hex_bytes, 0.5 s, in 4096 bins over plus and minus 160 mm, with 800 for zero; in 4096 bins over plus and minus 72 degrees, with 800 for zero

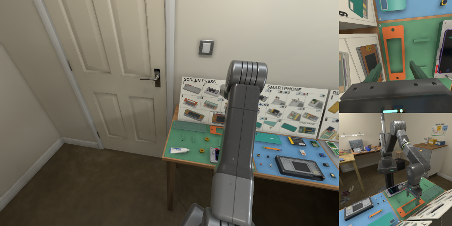R 368 648 700, 0 100 -1, -20 0 -98, 78. Base. Camera 726, 0 63 78, 100 0 0

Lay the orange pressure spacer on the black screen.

80D7FB884800800800498800800800
